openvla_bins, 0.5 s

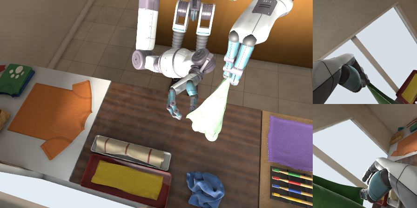R 110 34 751, 11 95 -31, -99 12 1, 26, tips 21 35 153, 30 81 155, 5 81 155. L 176 -73 462, -9 77 63, 54 -49 68, 0, tips 15 -57 150, 30 -55 152, 7 -67 157. Base. Camera 1812, -7 -45 -89

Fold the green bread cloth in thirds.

128 128 128 128 128 128 56 128 128 128 128 128 128 128 128 128 128 128 128 128 128 128 0 128 128 128 128 128 128 128 128 128 128 128 128
